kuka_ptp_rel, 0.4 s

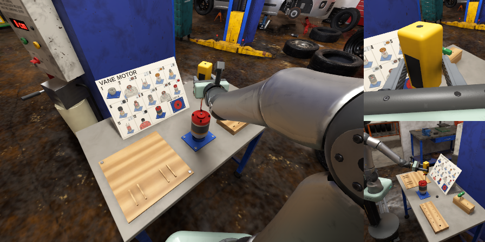R joints -11 -1 -2 132 -1 -30 1, 580 91 309, 97 17 -19, 17 -99 0, 55. Torso joints 489. Base. Head 2 45. Camera 14 153 645, 70 3 -71, 4 -100 0

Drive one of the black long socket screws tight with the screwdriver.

PTP_REL {A1 0.77, A2 -0.80, A3 -1.03, A4 -1.22, A5 -3.74, A6 1.96, A7 2.91}
GRIP(44.7)
